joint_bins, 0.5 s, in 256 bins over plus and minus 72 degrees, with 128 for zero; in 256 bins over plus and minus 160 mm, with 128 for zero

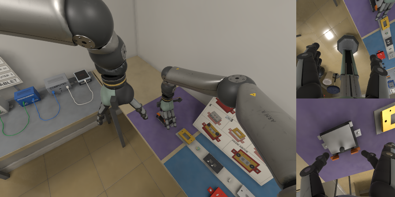R joints 83 9 -108 54 -72 6 -62, 631 -104 923, -2 -1 -100, -95 -32 2, 85, tips 0 -53 145, 23 98 133, 0 49 146, -23 102 130. L joints 132 27 -107 124 -71 32 -82, 402 87 1225, 0 0 -100, 0 -100 0, 126, tips 0 76 145, 23 -74 147, 0 -74 147, -23 -74 147. Torso joints 860. Base. Camera 137 0 1588, 69 0 -72, 0 -100 0

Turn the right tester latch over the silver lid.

128 131 130 134 128 124 158 135 128 133 128 128 128 128 128 124 128 128 128 128 128 128 128 128 128 128 128 255 128 128 128 128 128 128 128 128 128 128 128 128 128 128 128 128
